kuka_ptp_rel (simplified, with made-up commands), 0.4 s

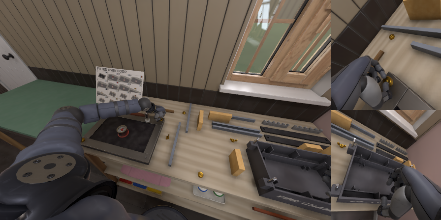R joints 6 73 3 132 55 -83 48, 437 -362 183, 0 0 -100, 99 -16 0, 18, tips 17 24 106, 17 70 107, 7 44 74, -10 40 66, -21 39 60. L joints 54 63 -70 99 52 -47 33, 571 314 36, 2 0 -100, -98 19 -2, 2, tips 17 -34 104, 18 -59 106, 6 -43 74, -10 -40 66, -22 -39 59. Torso joints 658. Base. Head 28 42. Camera 119 37 597, 66 35 -67, 47 -88 0

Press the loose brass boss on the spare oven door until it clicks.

R: PTP_REL {A1 0.87, A2 -0.10, A3 -0.92, A4 -0.33, A5 -0.06, A6 -0.04, A7 -0.08}
R: GRIP(17.5)
L: PTP_REL {A1 -0.09, A2 -0.29, A3 0.26, A4 -0.50, A5 0.04, A6 0.39, A7 -0.20}
L: GRIP(0.3)
L: SET_thumb({thumb_x 0.9, thumb_y -10.3, thumb_z -5.7})
L: SET_index({index_x 2.4, index_y 9.0, index_z -5.5})
L: SET_middle({middle_x 0.1, middle_y -0.1, middle_z -4.3})
L: SET_ring({ring_x 0.1, ring_y 0.4, ring_z -4.6})
L: SET_little({little_x 1.2, little_y -0.3, little_z -4.4})
